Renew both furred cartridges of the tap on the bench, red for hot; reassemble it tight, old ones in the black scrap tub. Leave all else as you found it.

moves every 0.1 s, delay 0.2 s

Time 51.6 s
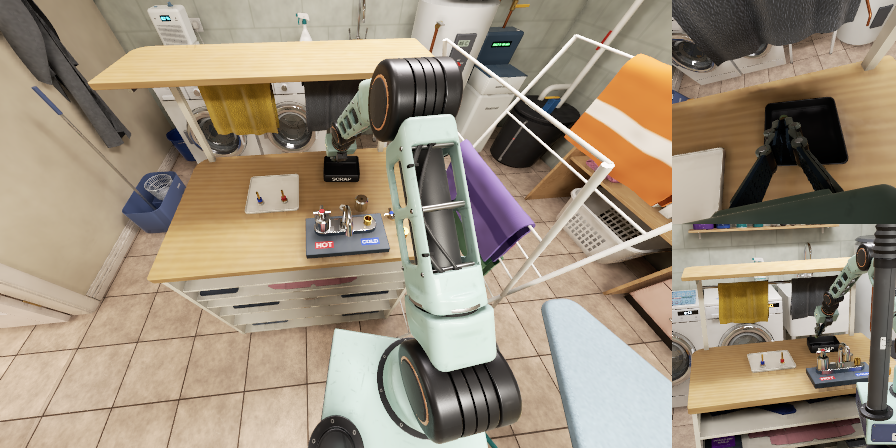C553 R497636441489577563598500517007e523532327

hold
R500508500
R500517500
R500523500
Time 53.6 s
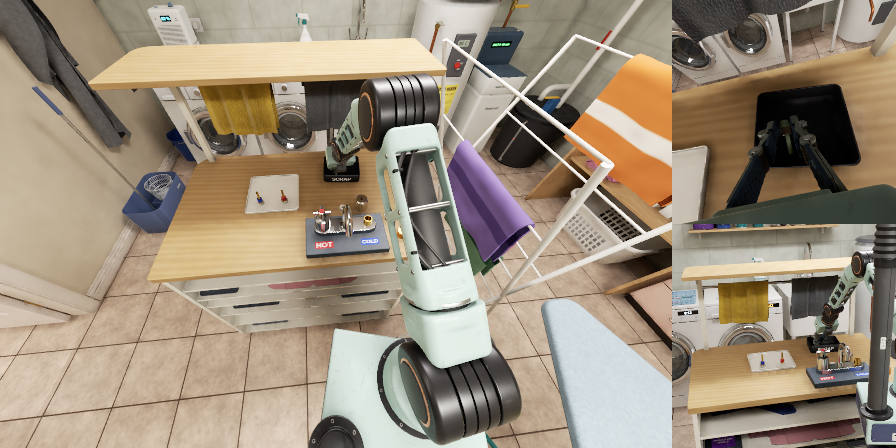C553 R497647441489576563599500517024e520538330

R480465488496498499500
R466475480494497498500
R457490474492496497500
R452499472490495497500
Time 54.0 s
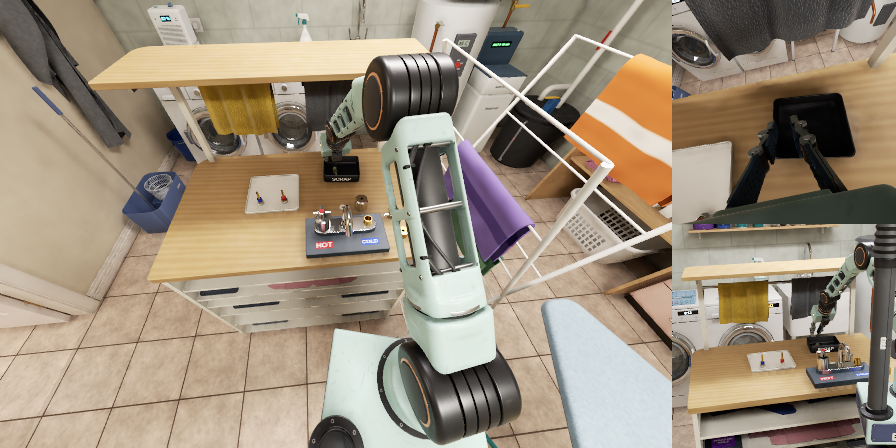C552 R493635438489578561598500519024e520531325

R453500473490495498500
R453499473491495498500
R452499472491496497500
R451499471491496497500
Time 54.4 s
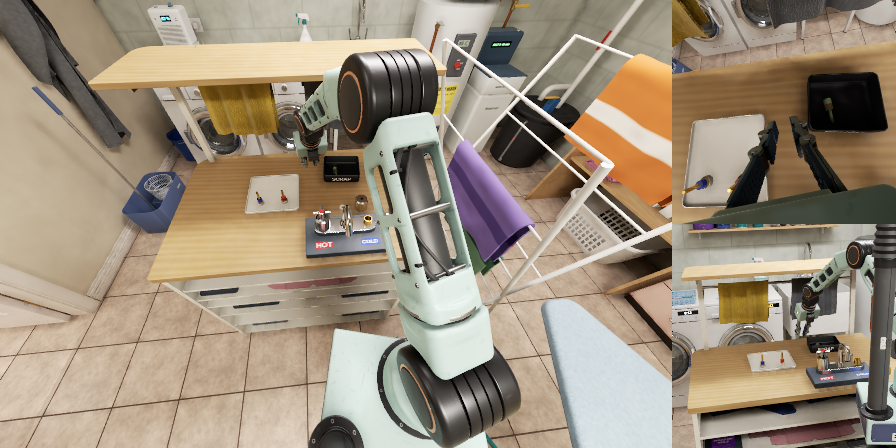C552 R471632425488587548596499526024e513529322

R452499471491495498500
R453500471491495498500
R452499471491495497500
R451500471491495497500
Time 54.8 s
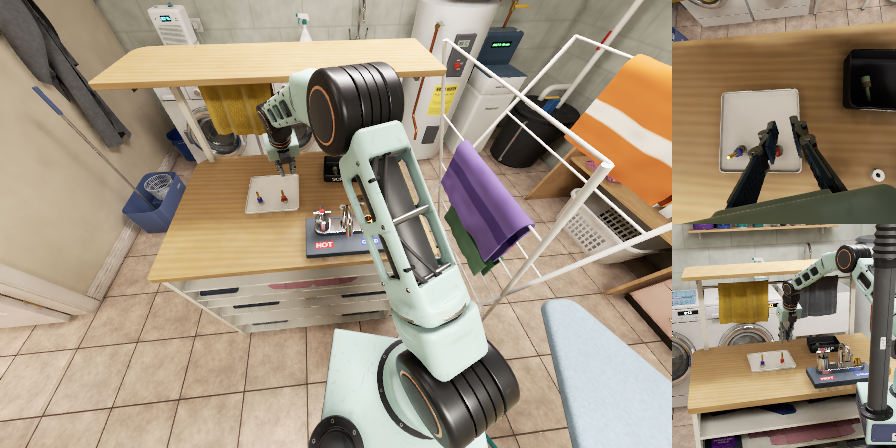C552 R451632413489593536594499533024e504532320

R454499473491496498500
R464499479493497498500
R474500485495497499500
R486500492
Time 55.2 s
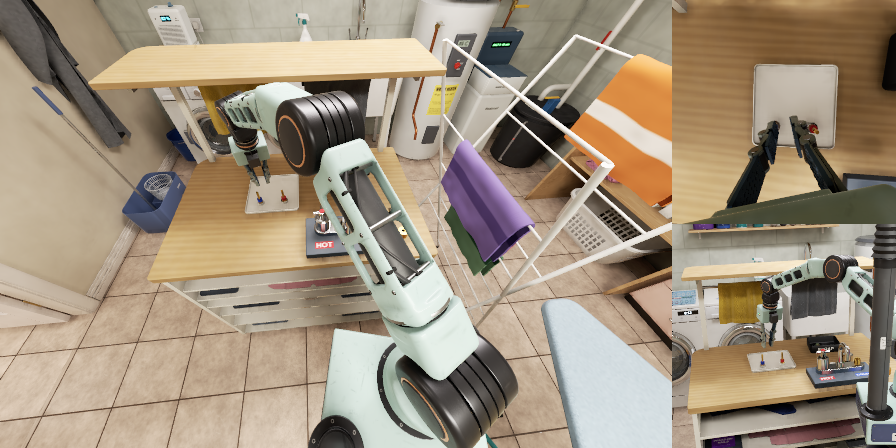C552 R431631400491597522592499539024e494540320

hold
hold
hold
R501508500
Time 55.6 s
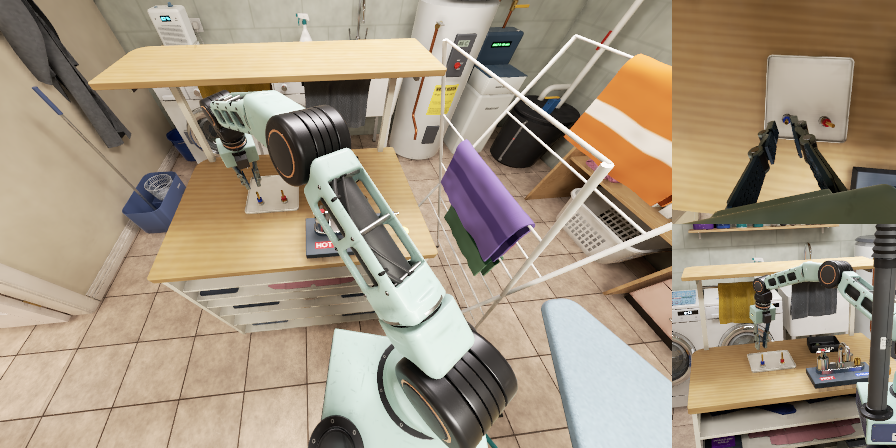C552 R426631397492598519591500541024e489544321

R502517500
R501524500
R500527500
R500525500
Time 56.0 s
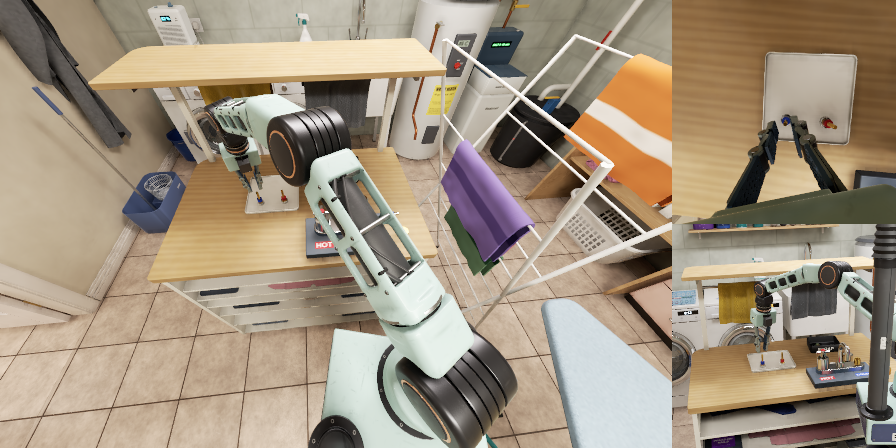C552 R426636397491598519591500541024e489545321

R500520500
R500510500
R500503501
hold
